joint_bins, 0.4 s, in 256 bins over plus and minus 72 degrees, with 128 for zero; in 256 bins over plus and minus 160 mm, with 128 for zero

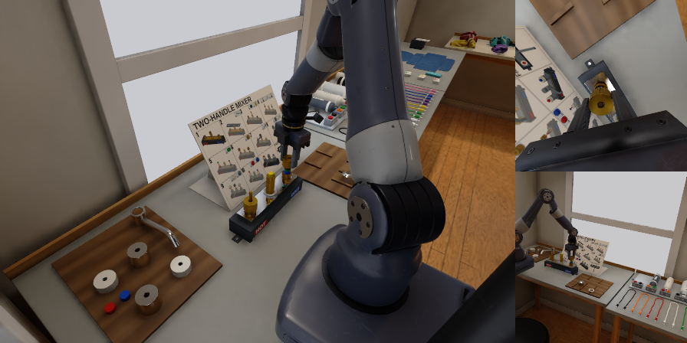R joints 40 43 94 0 43 -114, 396 -278 137, 0 0 -100, -96 27 0, 39. Torso joints 584. Base. Camera 56 388 655, 45 -65 -61, -81 -59 3

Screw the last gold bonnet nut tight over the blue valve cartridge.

128 129 128 129 126 127 65 128 128 128 128
